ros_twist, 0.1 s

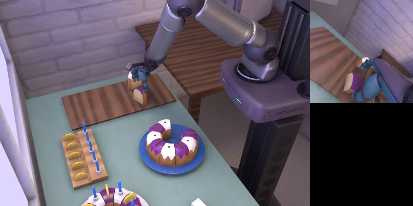R 403 -283 101, 0 0 -100, 20 -98 0, 75, tips 15 2 125, 24 91 125, 6 91 126, -10 40 66, -22 39 59. Base. Camera 658 795 945, -21 -73 -65, -96 29 0

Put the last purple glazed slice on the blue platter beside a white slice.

twist: {linear: {x: -0.004, y: 0.002, z: -0.028}, angular: {x: 0.00, y: 0.00, z: 0.00}}
gripper: {position: 0.075}
thumb: {thumb_x: 0.000, thumb_y: 0.000, thumb_z: 0.000}
index: {index_x: 0.000, index_y: 0.000, index_z: 0.000}
middle: {middle_x: 0.000, middle_y: 0.000, middle_z: 0.000}
ring: {ring_x: 0.000, ring_y: 0.000, ring_z: 0.000}
little: {little_x: 0.000, little_y: 0.000, little_z: 0.000}
cmd_vel: {linear: {x: 0.000, y: 0.000}, angular: {z: 0.00}}
